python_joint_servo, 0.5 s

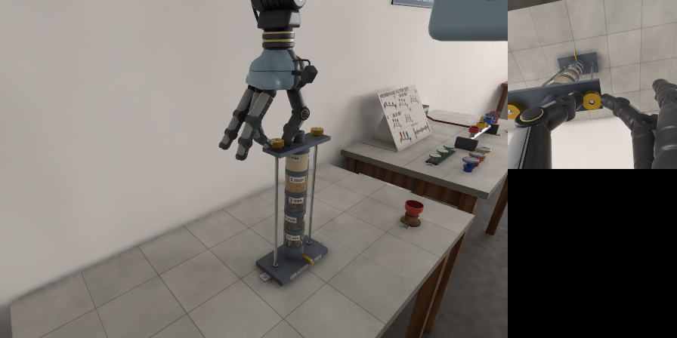R joints -43 59 -50 124 -101 -42 28, 581 10 373, 0 0 -100, 4 100 0, 23, tips 0 -25 176, 30 99 175, 0 21 178, -30 107 171. Torso joints 890. Base. Camera 107 344 568, 79 -46 -42, -51 -86 -2
arm.servo_j([-0.744, 1.024, -0.878, 2.156, -1.771, -0.738, 0.493])
arm.gripper.move(0.023)
arm.move_thumb(0.000, -0.025, 0.176)
arm.move_index(0.030, 0.099, 0.175)
arm.move_middle(0.000, 0.021, 0.178)
arm.move_ring(-0.030, 0.107, 0.171)
torso.move(0.890)
base.move(0.000, 0.000, 0.000)

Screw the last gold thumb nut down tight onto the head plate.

arm.servo_j([-0.790, 1.073, -0.940, 2.157, -1.724, -0.804, 1.317])
arm.gripper.move(0.008)
arm.move_thumb(0.000, -0.013, 0.171)
arm.move_index(0.030, 0.097, 0.176)
arm.move_middle(0.000, 0.001, 0.169)
arm.move_ring(-0.030, 0.108, 0.171)
